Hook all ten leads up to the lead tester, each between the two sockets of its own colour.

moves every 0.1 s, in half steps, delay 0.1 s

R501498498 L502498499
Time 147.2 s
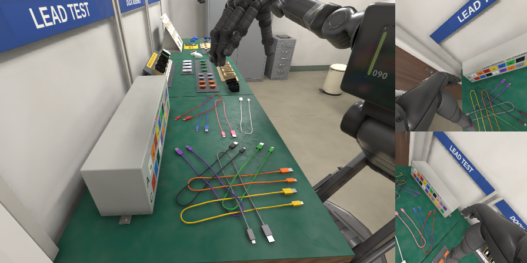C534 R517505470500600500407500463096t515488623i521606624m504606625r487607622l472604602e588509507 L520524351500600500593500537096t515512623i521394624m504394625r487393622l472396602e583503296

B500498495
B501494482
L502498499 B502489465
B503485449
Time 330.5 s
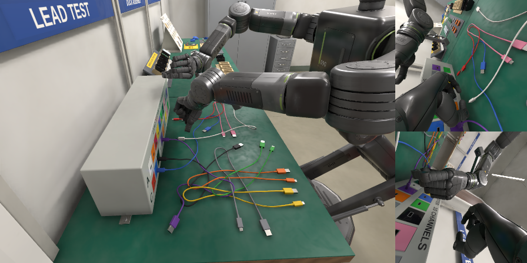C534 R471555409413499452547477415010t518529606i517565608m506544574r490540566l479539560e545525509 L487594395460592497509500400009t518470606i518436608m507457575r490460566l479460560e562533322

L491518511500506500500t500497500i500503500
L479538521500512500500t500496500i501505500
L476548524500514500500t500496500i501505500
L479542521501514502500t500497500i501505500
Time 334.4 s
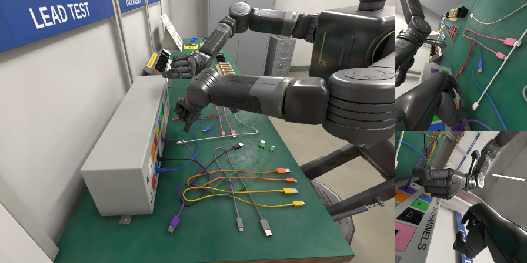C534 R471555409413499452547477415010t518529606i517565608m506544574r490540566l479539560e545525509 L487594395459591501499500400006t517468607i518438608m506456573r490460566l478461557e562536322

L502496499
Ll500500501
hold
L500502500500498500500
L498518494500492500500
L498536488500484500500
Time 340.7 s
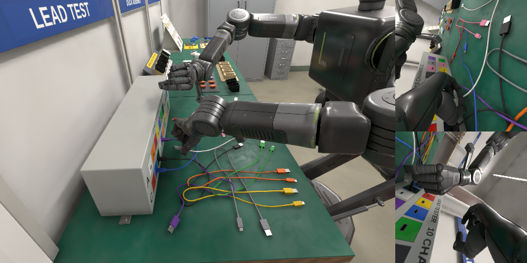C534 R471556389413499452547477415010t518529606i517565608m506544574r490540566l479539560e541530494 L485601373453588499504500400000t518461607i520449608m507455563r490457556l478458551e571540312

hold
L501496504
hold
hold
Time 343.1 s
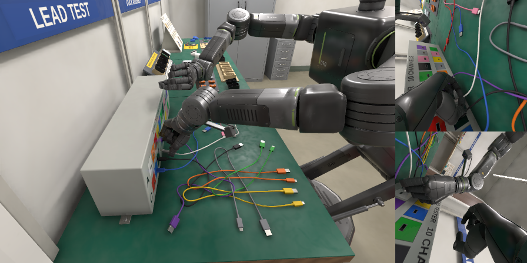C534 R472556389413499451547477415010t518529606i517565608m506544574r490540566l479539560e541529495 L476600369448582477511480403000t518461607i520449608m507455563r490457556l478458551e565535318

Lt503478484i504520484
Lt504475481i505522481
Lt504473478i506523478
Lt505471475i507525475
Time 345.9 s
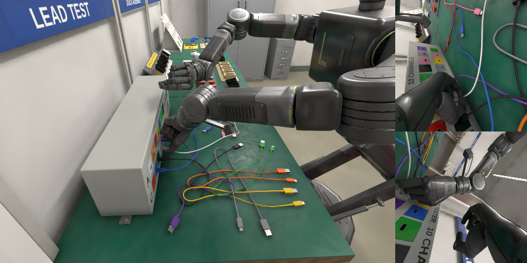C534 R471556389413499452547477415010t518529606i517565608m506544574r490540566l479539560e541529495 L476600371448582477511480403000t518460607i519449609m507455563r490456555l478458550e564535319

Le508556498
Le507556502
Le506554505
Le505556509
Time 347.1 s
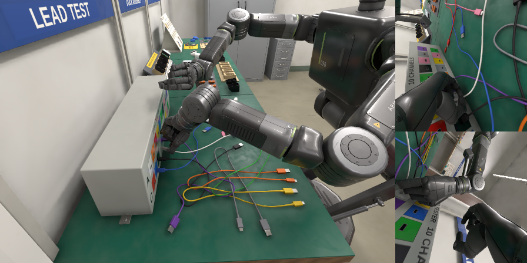C534 R471556389413499452547477415010t518529606i517565608m506544574r490540566l479539560e541529495 L476600371448582477511480403000t518460607i519449609m507455563r490456555l478458550e568566324

Le503550543
Li504517487e501548546
Lt503480486i504518485e501546550
L502498501t504477483i506521482e500538548
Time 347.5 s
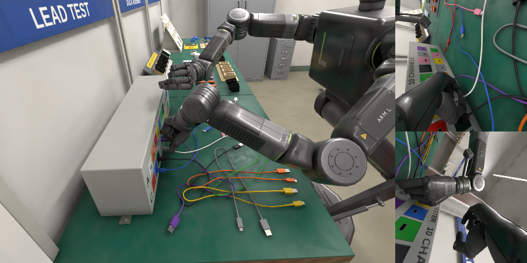C534 R471556389413499452547477415010t518529606i517565608m506544574r490540566l479539560e541529495 L476600371448582477511480403000t518460607i519449608m507455562r490456555l478458550e569576332

L505496503t503478484i505520483e502524529
L513494502502500499500e504510507
L525488501509498495500t503482488i504517487m500499499
L537480497516498491500t502483489i503516488
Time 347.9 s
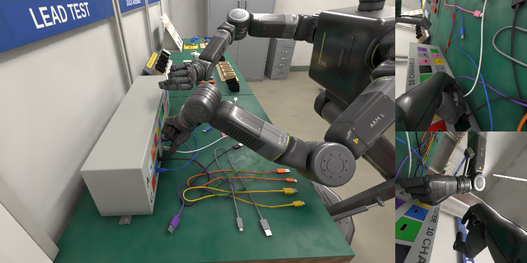C534 R471556389413499451547477415010t518529606i517565608m506544574r490540566l479539560e541530495 L477600371449583478511481402000t518460607i519449608m507455562r490456555l478458550e569581338

L549474498523496487500
L558470491526492484500m500501501
L568470477525484486500i503516487
L573476459516476491500t503479485i504519484
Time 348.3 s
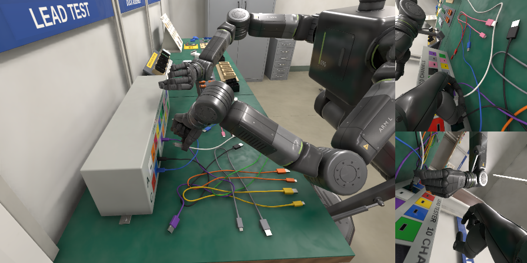C534 R471556389413499451547477415010t518529606i517565608m506544574r490540566l479539560e541529495 L487595370457590490514495401000t518460607i520449609m507455562r490456555l478458550e573583334

L577484445509468495500t504477482i505521481
L575486438504462499500t504474479i506523478e573524457
L575488436500460500500t505472476i507525475
L573488436499462498500t506470473i508527473
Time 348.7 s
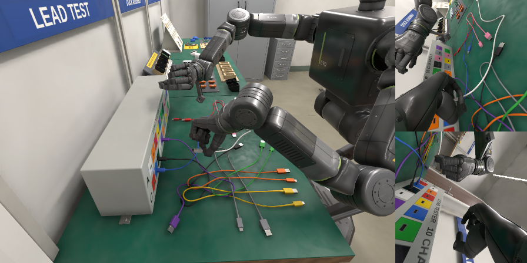C534 R472556389413499451548477415010t518529606i517565608m506544574r490540566l479539560e541529495 L502592358462591486536501407000t518460607i519449608m507455563r490456555l478458550e587588325

L573488436499462498500
L571490432499462498500
L570494429498460501500
L569498423498460501500i508528472
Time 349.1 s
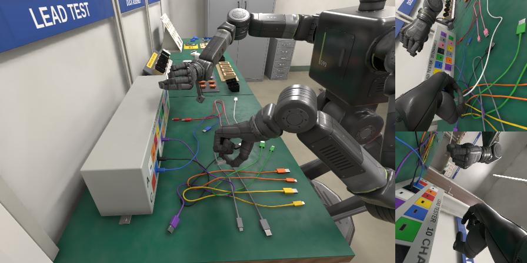C534 R471556389413499451548477415010t518529606i517565608m506544574r490540566l479539560e541529495 L515591347466592478557501418000t518459607i519449608m507455563r490456555l478458550e602590317

L566502415500462500500
L563506410499462498500
L562510408499462498500
L550508416498468499500
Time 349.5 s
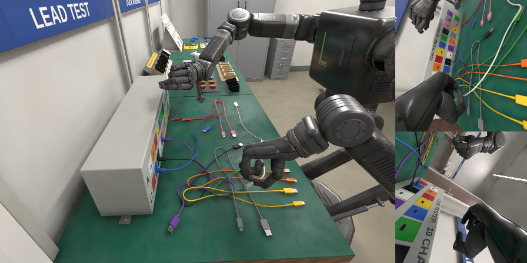C534 R472556389413499451548477415010t518529606i517565608m506544574r490540566l479539560e541529495 L530592327474591469579501438000t518459607i519449608m507455563r490456555l478458550e619591313

L515502445
L471494481500504500500i508527473
L432486518500522500500t505474477i507525477m500499499
L414480541498534499500t504477482i506522481m500499498r499499498l500499499
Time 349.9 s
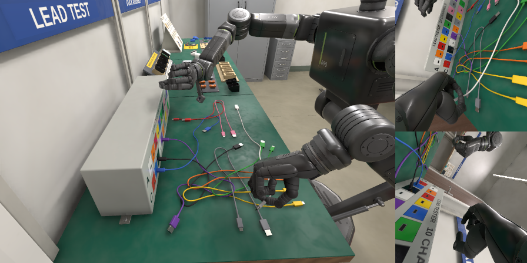C534 R472556389413499452547477415010t518529606i517565608m506544574r490540566l479539560e541530495 L531592318477591467583501444000t518459607i519449608m507455563r490456555l478458550e625591313

L410482554498538501500t503481486i505519485
L417484558500540500500r500500499
L429492563501540502500t504477482i506522482m500500501l501501501
L439494567501540502500t504475479i506524478r500500501
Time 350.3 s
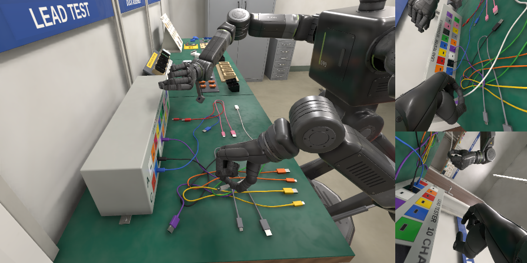C534 R471556389413499452547477415010t518529606i517565608m506544574r490540566l479539560e541530495 L513590328470592473566500425000t518460607i519449608m507454561r490456554l477457549e607585311

L444498569501538502500t505472476i507526475
L446498571501538502500t506470472i508527472r500501501
L447502573500540500500
L453504573500538500500t505472475i507526474
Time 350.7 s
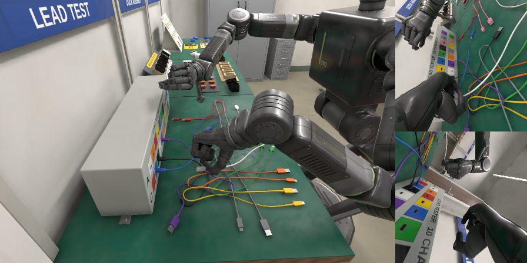C534 R471556389413499452547477415010t518529606i517565608m506544574r490540566l479539560e541530495 L501590342463591482544500410000t518459607i519449608m507454562r490457556l478458550e593583316

L462510574500536500500t506471473i508528473
L471514578501534502500
L479518582501532502500t505474478i507525477r500499499
L479522582501530502500t504477482i506523481m500500498r500499498l500499499
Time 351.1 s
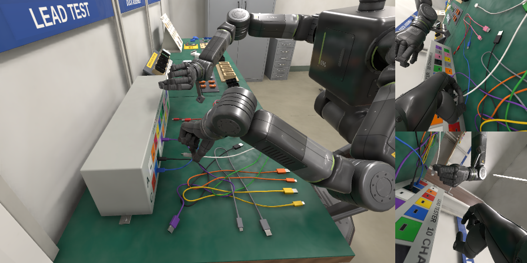C534 R471556389413499452547477415010t518529606i517565608m506544574r490540566l479539560e541529495 L493593357460591492520500402000t518459607i519448608m507454562r490457556l478458550e581582323

L476526574499526504500t503481486i505520485
L471526563500518508500t502484489i504516488m500500499
L473524544500510513500t503483488i504517487m500500501r499500500
L479518527500502513500t503484488r499500501l500501501
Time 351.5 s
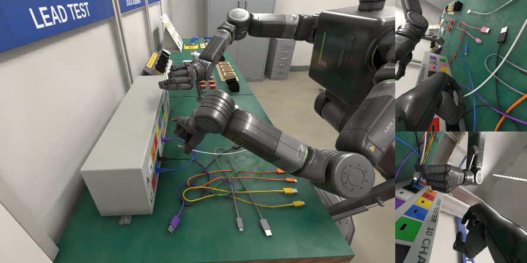C534 R471556389413499452547477415010t518529606i517565608m506544574r490540566l479539560e541529495 L487598371456590498505500400000t517460608i519449609m507454560r490456554l478457549e575583331

L489510512m500500502r500500501
hold
Li504516488
Ll501500500
hold
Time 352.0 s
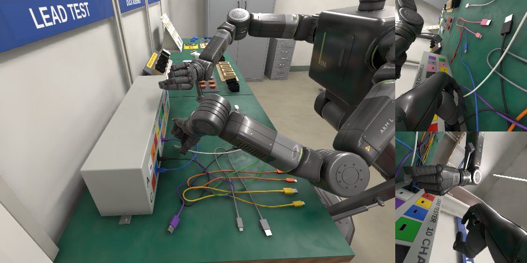C534 R471556389413499452547477415010t518529606i517565608m506544574r490540566l479539560e541529495 L485600373452588498504500400000t518460607i519449609m507454562r490456555l478458550e575584333

hold
R503496522 L508478514500500494500
R501496544 L511460530500500487500
R499494567e510484545 L506460561500500487500
R500494575e513480548 L499480586500500492500
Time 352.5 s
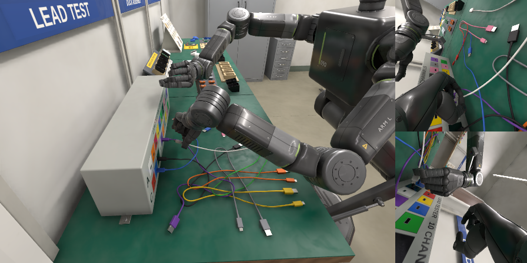C534 R471555394412499452547477415010t518529606i517565608m506544574r490540566l479539560e541529498 L486596376457590498505500400000t518460607i519449609m507454562r490456555l478458550e573583334

R498492576 L490496599
R499494567 L487504594
R501494552 L482522572
R501494537 L478538546
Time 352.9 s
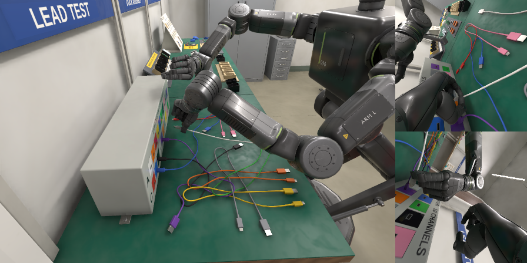C534 R471555409413499452547477415010t518529606i517565608m506544574r490540566l479539560e544526508 L484596395460591498504500400000t518460607i519449609m507454562r490456555l478458550e566581344

R501496518 L479544521
L483542507
L490532501
L496522501
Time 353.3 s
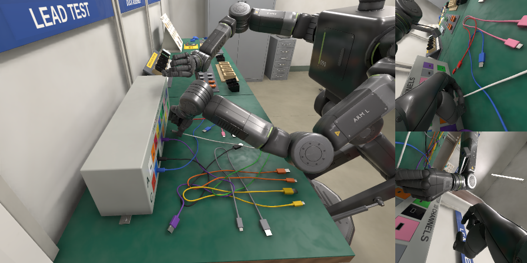C534 R471554412413499451548477415010t518529606i517565608m506544574r490540566l479539560e545525511 L480605399460591498505500400000t518460607i519449609m507454562r490456555l478458550e565582349

L500510500
hold
hold
hold
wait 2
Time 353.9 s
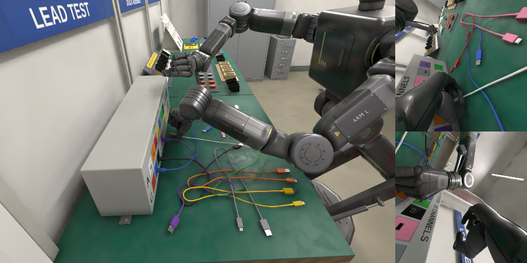C534 R471554412413499452547477415010t518529606i517565608m506544574r490540566l479539560e545525511 L479607399459591498504500400000t518460607i519449609m507454562r490456555l478458550e565583350

R501498498 L503498497
hold
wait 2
L501498498t502485490i503515489
L502500493t502488493i503512492
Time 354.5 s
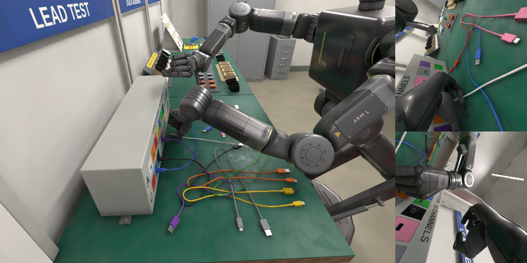C534 R470554412413499452547477415010t518529606i517565608m506544574r490540566l479539560e545525511 L479607399459591498504500400000t518460607i519449609m507454562r490456555l478458550e566583349

L503500489t501491494i502510493
L503500489t501492495i502508494
L502500491t501493496i502507495
L502500491t500494496i501506496m500501501r500501501l501500501
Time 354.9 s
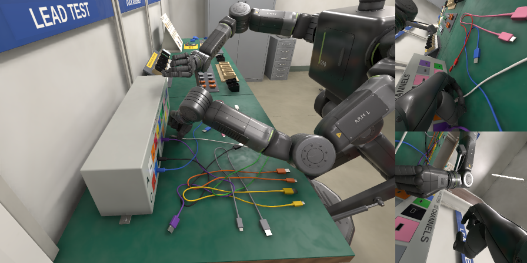C534 R470554412413499452547477415010t518529606i517565608m506544574r490540566l479539560e545525511 L480607397459591498505500400000t517461608i519449609m507454562r490456555l478458550e566583348

L502500491t500494497m500501502r500501502
L503502491l501501502
Lt500495497i501505497m500501503r500501502l500501502
Lr500501502l500501502
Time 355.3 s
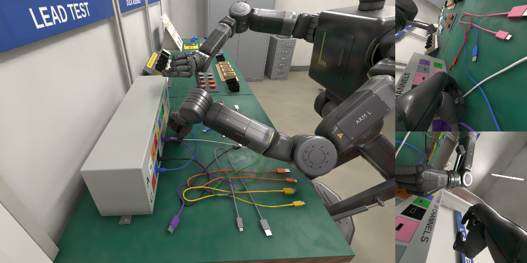C534 R470554412413499452547477415010t518529606i517565608m506544574r490540566l479539560e545525511 L480608395459591498504500400000t517461608i519448609m507455564r490457557l479459552e566584347

Lm499500503r500501502l500501502
hold
hold
Lt502488493i503511492m500500501r500500501
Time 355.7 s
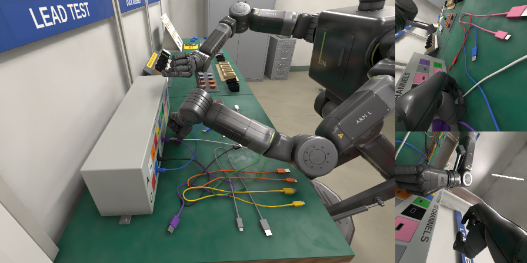C534 R470554412413499452547477415010t518529606i517565608m506544574r490540566l479539560e545525511 L480608395459591498504500400000t517461607i519448609m506456567r490458559l478460554e567584347

Lt504478485i505520484
Lt506470474i508527473m500500499r500500499l501499499
Lt506469473i508528472m500500497r500499498
Lt505472477i507525477r500499497l500499498
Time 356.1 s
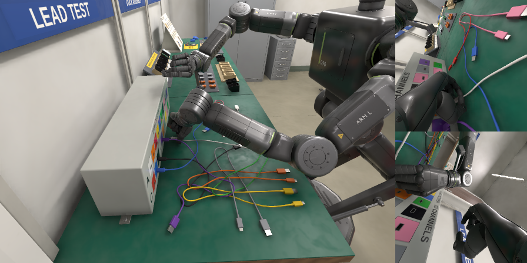C534 R470554412413499452547477415010t518529606i517565608m506544574r490540566l479539560e545525511 L480608395459591498504500400000t518460607i519449608m506456567r490458560l478460554e567584347

Lt504476481i506523481m500500497l500499498
Lt503480485i505520485m500500497r499499497
Lt502484489i504516488l500499498
Lt503481486i505519485m500499498
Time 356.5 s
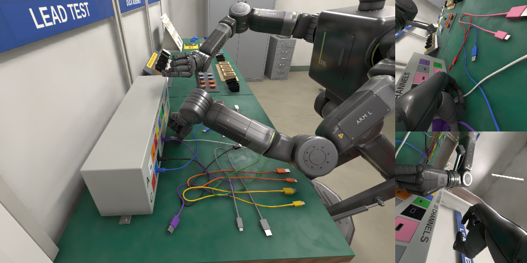C534 R470554412413499451547477415010t518529606i517565608m506544574r490540566l479539560e545525511 L480608395459591498504500400000t518460607i519449608m506456563r490457556l478458551e567584347

Lt503478483i505521482
Lt504475480i506523479m500499500
Lt505473477i507525476
Lt505471474i507527473m500500501
